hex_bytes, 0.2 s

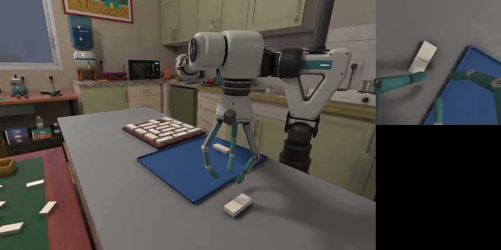R 108 263 424, 0 100 1, -65 0 76, 47, tips 0 -30 200, 26 15 199, -26 15 199. Base. Camera 330, 1 30 95, 100 -2 0

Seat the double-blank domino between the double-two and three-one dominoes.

8427298CB80B7F381CBB1800800800800800800800800800800800800
